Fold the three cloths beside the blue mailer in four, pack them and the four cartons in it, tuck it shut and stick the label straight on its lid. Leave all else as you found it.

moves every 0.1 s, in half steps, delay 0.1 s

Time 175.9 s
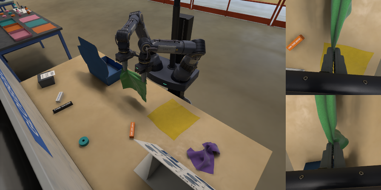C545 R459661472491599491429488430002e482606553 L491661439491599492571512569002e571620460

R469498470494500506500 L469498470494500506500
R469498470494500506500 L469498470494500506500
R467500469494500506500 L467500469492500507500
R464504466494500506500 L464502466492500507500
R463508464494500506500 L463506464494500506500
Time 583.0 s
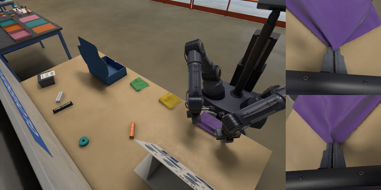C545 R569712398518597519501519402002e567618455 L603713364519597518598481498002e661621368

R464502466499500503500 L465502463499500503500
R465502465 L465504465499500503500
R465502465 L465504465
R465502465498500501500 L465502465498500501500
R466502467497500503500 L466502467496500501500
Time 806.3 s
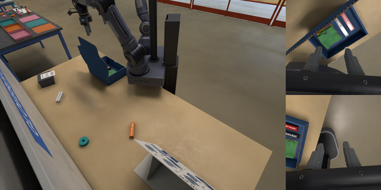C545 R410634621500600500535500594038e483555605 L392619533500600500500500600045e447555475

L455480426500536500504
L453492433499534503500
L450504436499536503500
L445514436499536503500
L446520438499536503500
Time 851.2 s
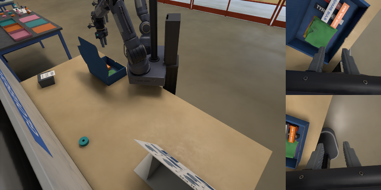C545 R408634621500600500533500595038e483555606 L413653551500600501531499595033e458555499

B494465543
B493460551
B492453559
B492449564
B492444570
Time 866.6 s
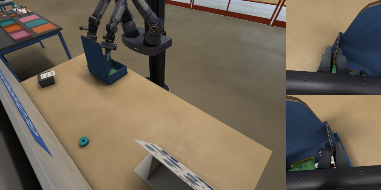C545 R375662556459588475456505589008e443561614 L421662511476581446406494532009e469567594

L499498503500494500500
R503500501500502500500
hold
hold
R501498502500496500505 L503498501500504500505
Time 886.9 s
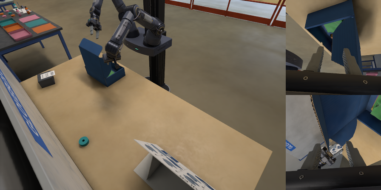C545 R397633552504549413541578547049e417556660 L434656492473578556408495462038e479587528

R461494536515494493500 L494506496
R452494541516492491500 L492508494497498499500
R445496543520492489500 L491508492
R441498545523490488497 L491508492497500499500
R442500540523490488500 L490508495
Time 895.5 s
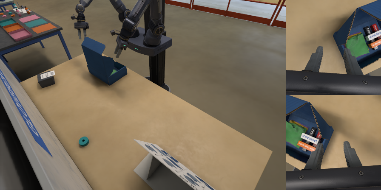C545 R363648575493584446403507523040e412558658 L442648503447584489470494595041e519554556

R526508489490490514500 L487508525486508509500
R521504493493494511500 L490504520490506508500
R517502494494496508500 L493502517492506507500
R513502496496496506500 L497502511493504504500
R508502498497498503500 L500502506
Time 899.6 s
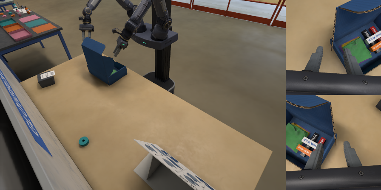C545 R370650572488578438401497515040e418569665 L439650509440578483477503597041e519564570

hold
R498510492500498500495 L493510498500500500494
R494524483500496500486 L483522493500500500485
R492534475 L475534489
R491536473500498500478 L473538490500500500477
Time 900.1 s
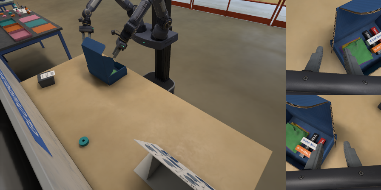C545 R368655569489578438401497514035e415572662 L435655508440578483477503597029e515567567

R496534474 L477534493
R499526479 L480526496
R501514489499500503500 L489514499
hold
hold
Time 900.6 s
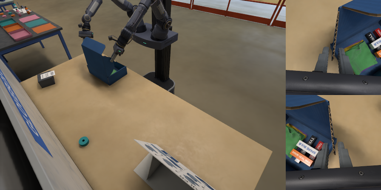C545 R367661564489578438401496513018e413577657 L431661506440578483477503597018e511571564

R503496501500500500492 L503498501500500500492
hold
hold
L501498502
hold
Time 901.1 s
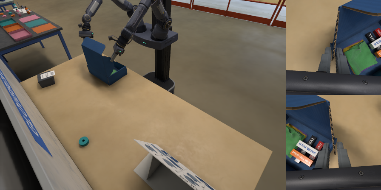C545 R367661564489578438401496513010e413577657 L431661506440578483477503597010e511571564

hold
R501498502500500500491 L501498502498500501490
hold
hold
L502498499500500500500
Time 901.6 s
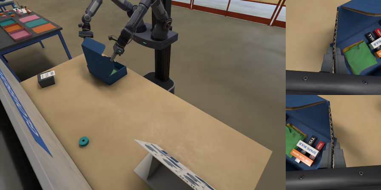C545 R367661564489578438401497513003e413577657 L431661506440578483477503597003e511571564

hold
hold
L503498501
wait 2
L503498501498498501500
R503498503498504501500 L504498501498496501500
R505498503498508501500 L503498503498494501500
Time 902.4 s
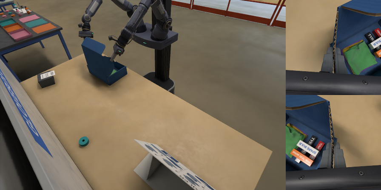C545 R367661564490578438401497512003e413577657 L431661506439578483477503597003e511571563

R505498503501508502500 L503498503500492500500
R505498503500510500500 L502496506500490500500
R507500502500514500500 L500498506500486500500
R509498501500518500500 L501498508500484500500
R509498501500518500500 L501498508500482500500
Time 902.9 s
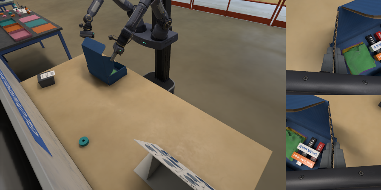C545 R369661564484577439402497521003e416575656 L431661508441577478469503595003e510569566

R509498501500520500500 L499498509500480500500
R508500499500522500500 L497498509500480500500
R510500499500522500500 L499498509500480500500
R510500499500522500500 L499498509501478502500
R510500499500522500500 L497498509501478502500
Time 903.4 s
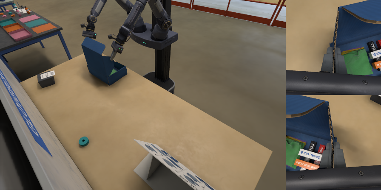C545 R372661563473577443409498541003e427570648 L429661510445577468451502587003e504567575

R510500497500522500500 L497498509500480500500
R510500497500522500500 L497498509500478500500
R510500497498522501500 L497498509499480503500
R511502501496522501500 L497500511497480503500
R513504502495522504500 L500500513496478506500
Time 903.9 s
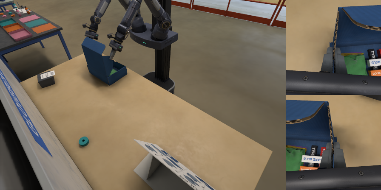C545 R374661562463577448418499557003e436569641 L428661512451577459437501577003e497567583

R513504502493522504500 L503502516496478508500
R514504504493520504500 L503502516494480508500
R513506506494514506500 L504504513494488508500
R512508511492508507500 L508508512492494509500
R513510515490504509500 L515512514490496509500
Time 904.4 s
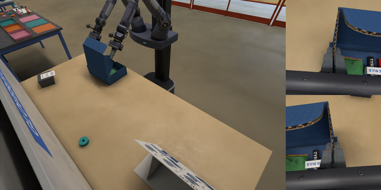C545 R378663562451571450429500570003e449569634 L428663516454571447425499566003e493566590

R514510517489502510500 L518512515489498510500
R512512517489502510500 L518512515489498510500e535502446
R512512517489502512500 L518512515489498510500e527508449
R512514517487502513500 L515514514487498511500
R512514517489502510500 L515512514489498510500
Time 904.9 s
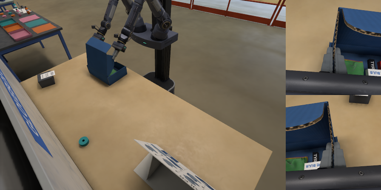C545 R381665565445561443429501570003e447569635 L431665519448561440424499565003e501566579

R509512516490504509500 L513512513490498509500
R509510514492504509500 L510510511492500509500
R508508510494502506500 L509508508494498506500
R504506507495502504500 L506506506495498504500
R502504508497502503500 L506504504497498503500
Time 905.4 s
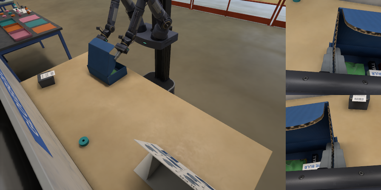C545 R384669568440550438429502570003e445571633 L434669522443550435424499565003e501570573

R502502506497502503500e494506496 L506502504499498503500
Re495504497
L503500501
R499500503
hold
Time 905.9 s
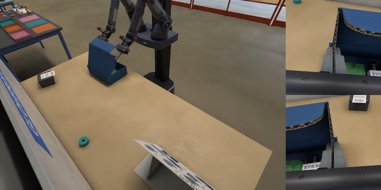C545 R384669569439548437429502570003e444571633 L434669523442548434424498565003e500570572

hold
R499502504 L503502501499498503500
R500504506497504503500 L505504503
R502508508495504504500 L506508504496498506500
R503510510494504506500 L509510508494498506500
R506514511492504509500 L509514510492498509500
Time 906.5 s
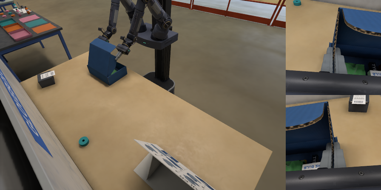C545 R385670569438544436429502570003e444573632 L435670523441544433424498565003e499572571

R508516512490504509500 L510516511490498509500
R508518512489504510500 L512518511489498510500
R509520514489502512500 L512520511489498510500
R508520512489502512500 L512520511489498512500
R508520512489504510500 L510520511489498512500
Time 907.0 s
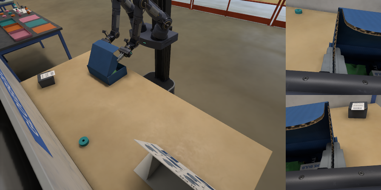C545 R387675572434531432429502570003e443580625 L437675526437531428424498565003e492579568

R508520510489504510500 L509520510489498510500
R506520511489502512500 L509520510490500509500
R506520511489502512500 L509522510491500511500
R506522511489502510500 L509522510489498512500
R505522509489504510500 L509522508489498512500
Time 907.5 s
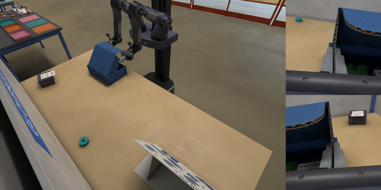C545 R389680574431515429429503570003e442592616 L439680528435515426425497566003e484592564

R504520507490504509500 L509522508490498509500
R504518507492502509500 L508520506492498509500
R502514508494502506500 L506516504494500508500
R502510506495504504500 L504512505496500506500
R501506504497504503500 L503508503
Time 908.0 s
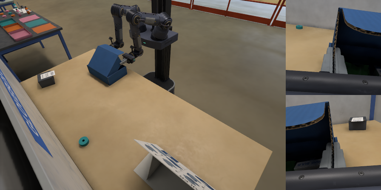C545 R390685575430503428428503570003e441606610 L440685530434502425425497566003e477606563

hold
hold
hold
R499500503502502499510
R499500503502502499507
hold
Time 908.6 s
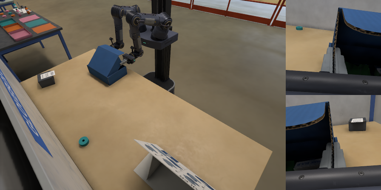C545 R390686576430501428428503570004e441608610 L441685530434501425425497566003e476608562

hold
R502498499499502498509
hold
hold
hold
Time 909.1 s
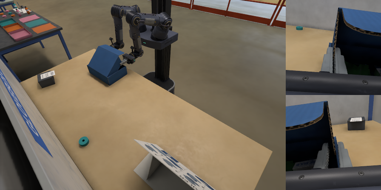C545 R390686576429502429430504571022e441607610 L441685530434501425425497566003e476608562

hold
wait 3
R504498505
R506498506
R510498511499498503500
R514498517
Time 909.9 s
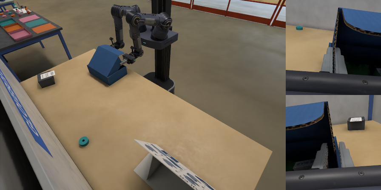C545 R391686576429502429429504571022e441607610 L441685530434501425425497566003e476608562

R518498522
R518498524
R518498528502500499500
R512496532503502497504
R499490542506504494500
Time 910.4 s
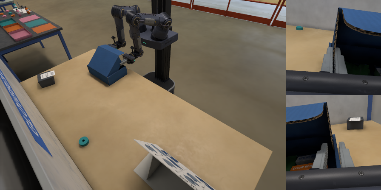C545 R395686584429503429429503571022e441607610 L441685530434501425425497566003e476608562

R486484553510506491507
R476476554511508490500
R473468540510508492500
R472454518507508496500
R470440499506508500503
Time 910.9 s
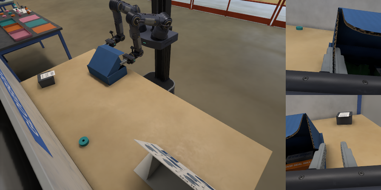C545 R390680594426514434434502575029e439597615 L441685530434501425425497566003e476608562

R468426485506506504500e525420544
R467418481508506504503e532418553
R470414487508506499500
R476416497511508494504
R480430504517506488500
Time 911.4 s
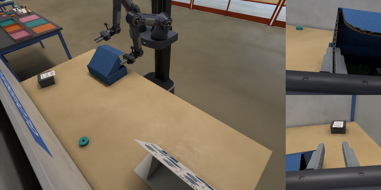C545 R381657591422519441439496579039e446570634 L441686530434501425425497566003e476608562

R487444506522504482503
R501472510523502480500
R512492511524498477503
R519504513524494477500
R524510515525492479503
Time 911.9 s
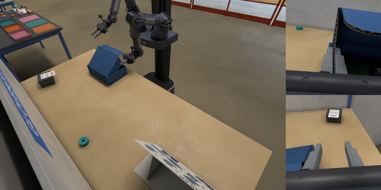C545 R380650593427543447438490578045e452558651 L441686530434501425425497566003e476608562

R528516516525490481500
R530522515525488481500
R530528515526488483500
R530530513526488483504
R530528509527486485500
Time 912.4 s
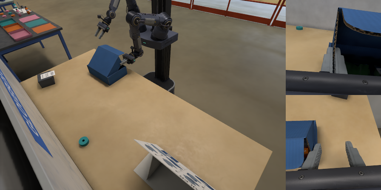C545 R388656597442567454428484568052e457555657 L441686530434501425425497566003e476608562

R527522504525482487500
R526518502523480488500
R524516503523480488504
R523514499524480490500
R522510497522478491500
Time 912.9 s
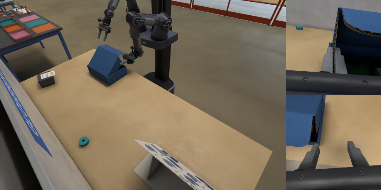C545 R395662597460584464415479548056e461556653 L441686530434501425425497566003e476608562

R521506493520476491500
R518500490518476492503
R514496485517474494500
R510492480518472496500
R506486475515470495500
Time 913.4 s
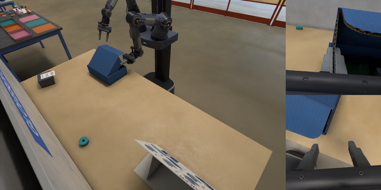C545 R399662594473592472405479522059e458557651 L441686530434501425425497566003e476608562

R507484470515470495504
R506484473515472495500
R507484470515472495500
R509480470511470496500
R510476467509468495504
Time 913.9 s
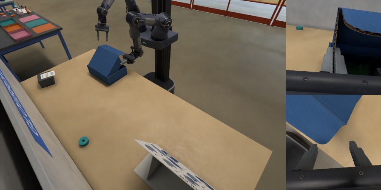C545 R401658585484597479402482492063e453559648 L441686530434501425425497566003e476608562

R510474465508468493500
R509472463508468493500
R513478464508470493500
R518486465508470493503
R522496463505470490500
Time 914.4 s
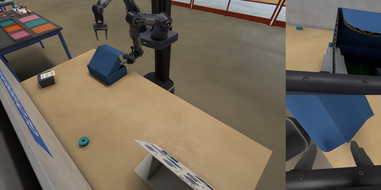C545 R404652575496599485408491462070e448563643 L441686530434501425425497566003e477608562

R524502463502472487500
R524508465502474487500e483528468
R527512466503476489500
R527514468501478491500
R525514473501480491503
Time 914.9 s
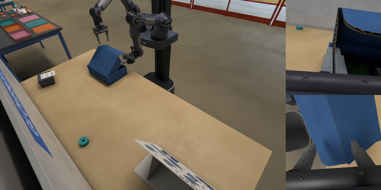C545 R410655565511599488420502440070e443570635 L441686530434501425425497566003e476608562

R524514475501482491500
R524516475501484491500
R519514481500488494500
R518512484501490496500
R515510487501492496500
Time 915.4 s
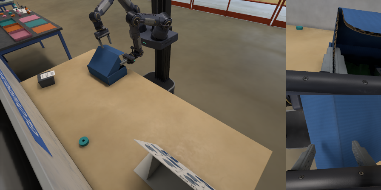C545 R415659559519598491429507430073e441576630 L441686530434501425425497566003e476608562

R511508490501492496500
R507506496
R506504498500498500500
hold
hold
